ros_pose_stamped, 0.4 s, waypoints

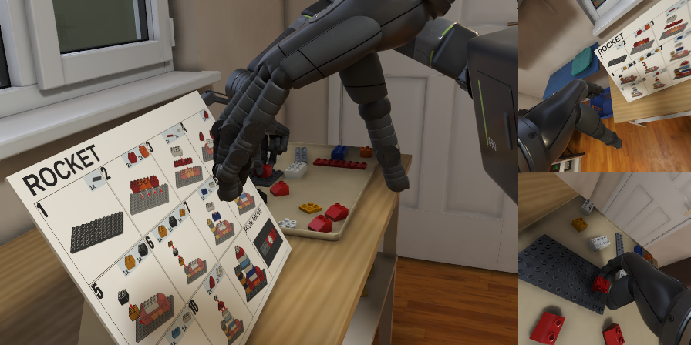R 511 -340 35, 2 -1 -100, -30 -95 1, 25, tips 14 25 124, 24 65 125, 6 66 125, -10 43 56, -22 42 51. L 399 423 279, 0 0 -100, -100 0 0, 96, tips 15 12 123, 21 -106 124, 4 -106 125, -13 -107 122, -28 -104 102. Base. Camera 401 788 406, 10 -94 -32, -99 -10 -3
right_pose: {position: {x: 0.5112, y: -0.3396, z: 0.0345}, orientation: {x: 0.988, y: -0.154, z: 0.009, w: 0.005}}
right_gripper: {position: 0.0255}
right_thumb: {thumb_x: 0.0144, thumb_y: 0.0253, thumb_z: 0.1240}
right_index: {index_x: 0.0236, index_y: 0.0654, index_z: 0.1254}
right_middle: {middle_x: 0.0058, middle_y: 0.0662, middle_z: 0.1246}
right_ring: {ring_x: -0.0100, ring_y: 0.0433, ring_z: 0.0557}
right_little: {little_x: -0.0220, little_y: 0.0423, little_z: 0.0508}
left_pose: {position: {x: 0.3987, y: 0.4231, z: 0.2787}, orientation: {x: 0.707, y: -0.707, z: -0.001, w: 0.001}}
left_gripper: {position: 0.0960}
left_thumb: {thumb_x: 0.0151, thumb_y: 0.0120, thumb_z: 0.1231}
left_index: {index_x: 0.0211, index_y: -0.1057, index_z: 0.1242}
left_middle: {middle_x: 0.0040, middle_y: -0.1062, middle_z: 0.1253}
left_ring: {ring_x: -0.0125, ring_y: -0.1069, ring_z: 0.1216}
left_little: {little_x: -0.0281, little_y: -0.1044, little_z: 0.1022}
base: {forward: 0.0000, left: 0.0000, turn_left: 0.000}

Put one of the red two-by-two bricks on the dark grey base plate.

right_pose: {position: {x: 0.5106, y: -0.3371, z: 0.0216}, orientation: {x: 0.988, y: -0.153, z: 0.009, w: 0.006}}
right_gripper: {position: 0.0108}
right_thumb: {thumb_x: 0.0191, thumb_y: 0.0581, thumb_z: 0.1112}
right_index: {index_x: 0.0212, index_y: 0.0475, index_z: 0.1194}
right_middle: {middle_x: 0.0054, middle_y: 0.0515, middle_z: 0.1187}
right_ring: {ring_x: -0.0101, ring_y: 0.0436, ring_z: 0.0556}
right_little: {little_x: -0.0214, little_y: 0.0414, little_z: 0.0515}
left_pose: {position: {x: 0.3991, y: 0.4232, z: 0.2785}, orientation: {x: 0.707, y: -0.707, z: -0.001, w: 0.001}}
